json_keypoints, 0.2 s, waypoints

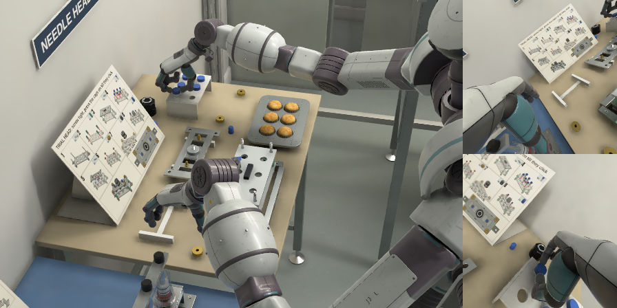R 830 -646 79, 5 0 -100, 98 18 5, 11, tips 24 35 133, 27 79 135, 9 55 82. L 656 52 163, 0 0 -100, -96 27 0, 119, tips 22 14 152, 30 -130 153, 6 -130 155. Base. Camera 322 1166 1349, 14 -76 -64, -99 -15 -3
{"right": {"points": [824.2, -646.4, 199.2, 814.7, -648.8, 78.5, 845.6, -643.2, 80.1], "thumb": [23.9, 34.9, 133.2], "index": [26.5, 78.7, 135.2], "middle": [9.0, 54.9, 81.8]}, "left": {"points": [655.3, 51.5, 283.2, 588.9, 71.2, 163.0, 722.6, 33.0, 163.3], "thumb": [22.0, 14.1, 151.8], "index": [29.7, -130.1, 153.0], "middle": [5.8, -130.5, 155.0]}, "base": [0.0, 0.0, 0.000]}

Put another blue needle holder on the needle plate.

{"right": {"points": [824.1, -646.5, 210.2, 820.3, -647.8, 89.8, 840.0, -644.2, 90.8], "thumb": [24.9, 38.9, 132.2], "index": [27.1, 75.1, 134.0], "middle": [9.0, 54.9, 80.8]}, "left": {"points": [655.4, 51.2, 283.1, 588.9, 70.8, 163.0, 722.6, 32.7, 163.2], "thumb": [22.0, 14.2, 151.9], "index": [30.1, -130.0, 154.0], "middle": [5.9, -131.2, 154.9]}, "base": [0.1, -0.1, 0.000]}
